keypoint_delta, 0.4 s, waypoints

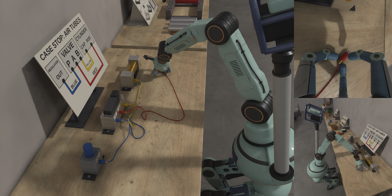R 18 844 1337, -13 81 57, 74 -30 60, 28, tips 0 -22 132, 19 11 132, -19 11 133. Base. Camera 856, -4 61 79, 100 6 0

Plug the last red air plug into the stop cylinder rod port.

R502510502506498505494502495t500505501i496498500m504497500 B500500500
